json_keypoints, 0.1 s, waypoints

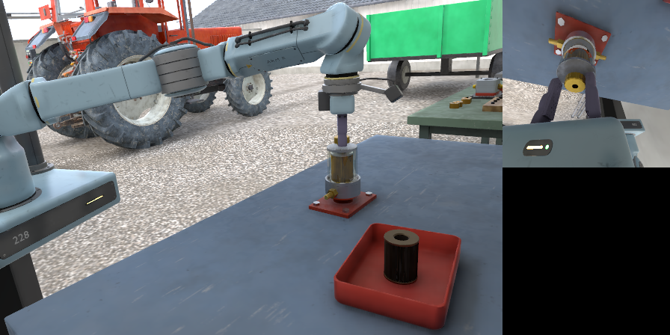R 707 274 140, -1 0 -100, 21 -98 0, 37. Base. Camera 850 -453 324, -41 86 -30, 91 40 -9
{"arm": {"points": [708.0, 274.6, 259.5, 700.8, 302.3, 139.5, 713.1, 246.4, 139.5]}, "base": [0.0, 0.0, 0.000]}

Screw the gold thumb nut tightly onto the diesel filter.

{"arm": {"points": [710.2, 272.3, 259.5, 700.2, 299.1, 139.5, 718.2, 244.8, 139.5]}, "base": [0.3, -0.2, 0.000]}
